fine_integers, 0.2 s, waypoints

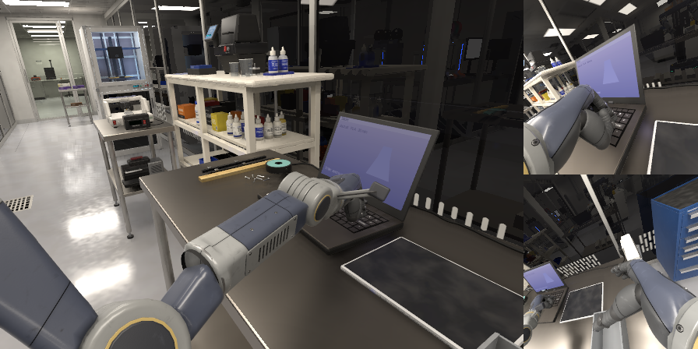R 565 -185 231, 24 82 -51, 94 -33 -8, 96, tips 15 -12 123, 21 106 124, 4 106 125, -13 107 122, -28 104 102. L 730 262 46, 57 4 -82, -67 -55 -49, 0, tips 21 -44 81, 17 -47 124, 6 -44 74, -10 -40 66, -22 -39 60. Camera 251 -147 363, 48 81 -35, 85 -52 -5
56499,-18482,23071,-19031,-12781,-10026,9600,1492,-1201,12307,2112,10562,12425,393,10631,12533,-1256,10666,12164,-2815,10434,10224,73020,26190,4636,-24146,12738,-7198,0,2136,-4388,8060,1737,-4674,12417,593,-4380,7442,-974,-4034,6600,-2240,-3863,6004

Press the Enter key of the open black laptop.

56497,-18479,23067,-19033,-12791,-10034,9600,1492,-1200,12307,2112,10562,12425,393,10631,12533,-1256,10666,12164,-2815,10434,10224,73041,26087,3563,-24164,12735,-7204,0,2151,-4458,8125,1706,-4845,12496,591,-4364,7496,-976,-4035,6591,-2239,-3864,5996
